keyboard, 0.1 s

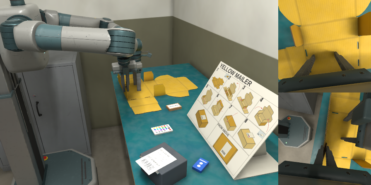R -102 560 1205, -2 99 14, 97 -1 23, 11. L -40 597 1325, 0 100 0, 24 0 -97, 84. Base. Camera 612, -2 44 90, 100 5 0

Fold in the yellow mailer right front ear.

R> r4 z13
